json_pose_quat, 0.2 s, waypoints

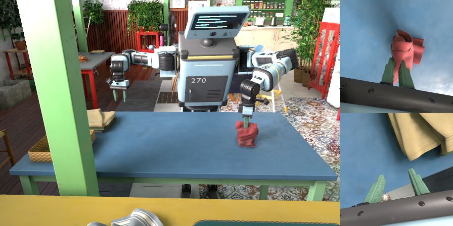R 160 -545 129, 1 -1 -100, -30 -95 0, 52. L 509 141 94, -14 5 -99, 94 -30 -14, 11. Base. Camera 1696 -282 663, -92 3 -38, 3 100 -2
{"right": {"position": [0.160, -0.545, 0.129], "rotation": [0.003, 0.988, -0.154, 0.006], "gripper": 0.052}, "left": {"position": [0.509, 0.141, 0.094], "rotation": [0.060, -0.806, -0.587, 0.041], "gripper": 0.011}, "base": [0.000, 0.000, 0.000]}

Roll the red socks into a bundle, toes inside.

{"left": {"rotation": [0.065, -0.803, -0.591, 0.044], "gripper": 0.006}}
